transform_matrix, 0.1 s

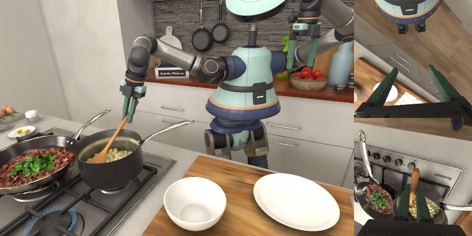R 237 -632 174, -9 -30 -95, 60 75 -29, 12. L 348 -3 325, 0 0 -100, 0 100 0, 80. Camera 998 -657 501, -88 25 -41, 29 96 -5
right matrix: -0.796 0.598 -0.091 0.237 0.595 0.746 -0.298 -0.632 -0.110 -0.292 -0.950 0.174; gripper: 0.012
left matrix: -1.000 0.000 0.000 0.348 0.000 1.000 0.000 -0.003 0.000 0.000 -1.000 0.325; gripper: 0.080

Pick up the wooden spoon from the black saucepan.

right matrix: -0.796 0.598 -0.092 0.237 0.595 0.746 -0.298 -0.632 -0.110 -0.292 -0.950 0.174; gripper: 0.000
